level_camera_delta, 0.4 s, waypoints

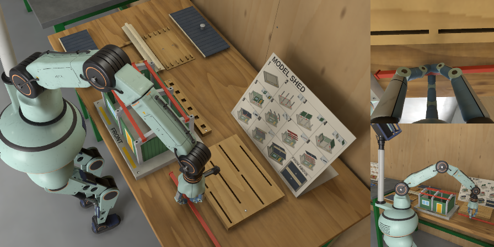R 21 1204 567, -4 100 -3, -2 -3 -100, 5, tips 0 -9 144, 6 0 145, -15 7 147. Base. Camera 1218, 0 81 59, 100 0 0

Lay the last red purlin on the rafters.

R500420500500501500510t500517489i474490481m531484478 B500500500
